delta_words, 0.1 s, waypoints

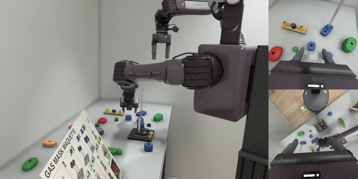R 147 93 1214, 0 100 0, -67 0 -74, 110. L -15 453 1363, 2 75 66, 100 0 -3, 64. Base. Camera 536, 1 22 97, 100 -3 0

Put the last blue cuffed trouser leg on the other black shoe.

R left 1 tipaway 0 L left 8 down 16 away 8 tipaway 1 B500500500
